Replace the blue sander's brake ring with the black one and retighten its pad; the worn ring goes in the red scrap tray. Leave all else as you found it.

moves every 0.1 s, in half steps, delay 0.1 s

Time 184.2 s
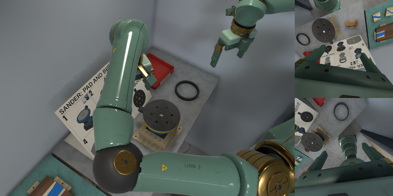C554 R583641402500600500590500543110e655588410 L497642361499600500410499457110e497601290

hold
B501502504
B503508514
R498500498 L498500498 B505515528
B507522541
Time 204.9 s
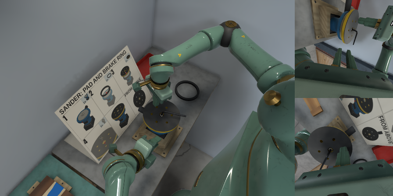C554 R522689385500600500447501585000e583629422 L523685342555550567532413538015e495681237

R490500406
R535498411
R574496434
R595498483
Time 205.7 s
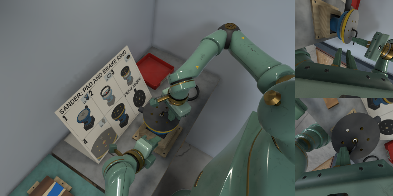C554 R539689375500600500447500585000e593630425 L522685342555550567532413538015e495681237

R431500571
R407500524
R404498476
R433496431
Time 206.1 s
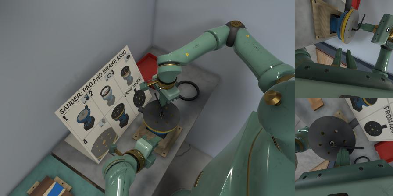C554 R524689385501600499447501585000e583630422 L522685342555550567532413538015e495681237

R473496405
R526498406
R568498427
R593498476
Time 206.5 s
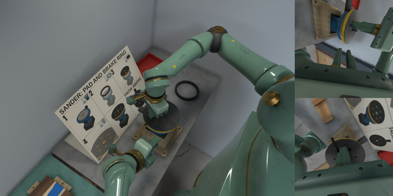C554 R523688367501600500447500585000e574632418 L522685342555550567532413538015e495681237

R597498522
R571500567
R533500594
R482500593e547480514
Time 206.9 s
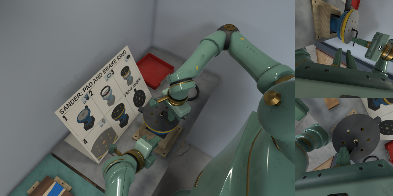C554 R539688374500600500447500585000e593631425 L522685342555550567532413538015e495681237

R438500574
R410500530 L498500498
R404498482
R428498435
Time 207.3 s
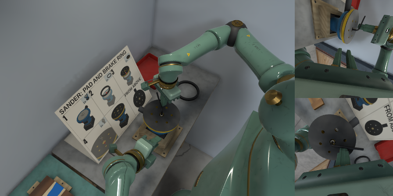C554 R525688385501600499447501585000e584630422 L522685342555550567532413538015e495681237

R465498407
R518498404
R562496422
R590498468
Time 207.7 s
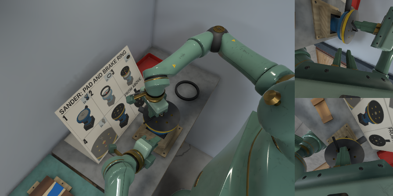C554 R522688367501600500447500585000e574632417 L522685342555550567532413538015e495681237

R598500515
R575500560
R540498588
R488498593
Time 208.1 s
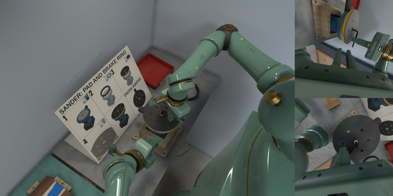C554 R539688373500600500447500585000e592631425 L522685342555550567532413538015e495681237

R443500579e500482502
R413500538
R403500491
R423498440
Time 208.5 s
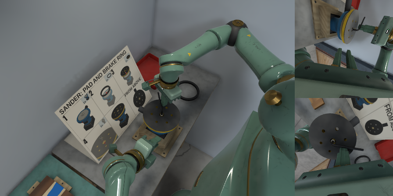C554 R526688385501600499447501585000e584629422 L522685342555550567532413538015e495681237

R460498410
R511498403
R555498417
R588498460
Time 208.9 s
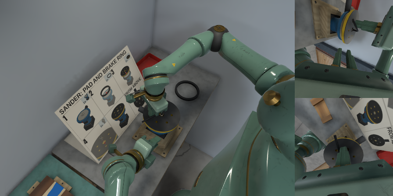C554 R521688368501600500447500585000e574631417 L522685342555550567532413538015e495681237

R599498507
R581500555
R548500587
R496500594
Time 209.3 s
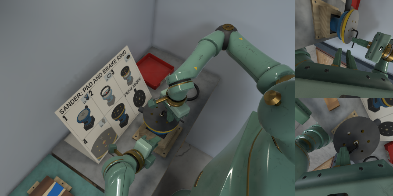C554 R539688372500600500447500585000e592631425 L522685342555550567532413538015e495681237

R449500582
R414500543
R402498497
R418498447e407496466
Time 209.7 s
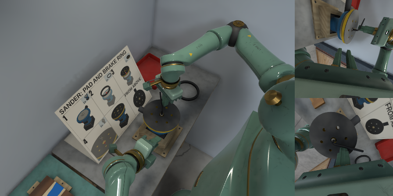C554 R530688386501600499447501585000e590630424 L522685342555550567532413538015e495681237

R450498413
R503498404
R550498414
R585498453
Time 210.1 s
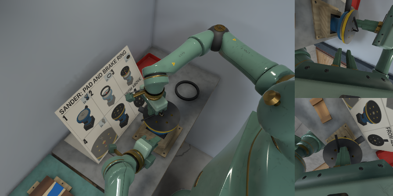C554 R521688369501600500447500585000e574631417 L522685342555550567532413538015e495681237

R597498499
R584498548
R553500582
R502500595
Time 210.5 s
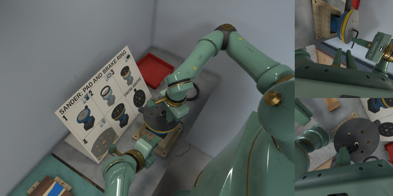C554 R537687369500600500447500585000e585631423 L522685342555550567532413538015e495681237

R456500587
R419500549
R403500505
R415498456
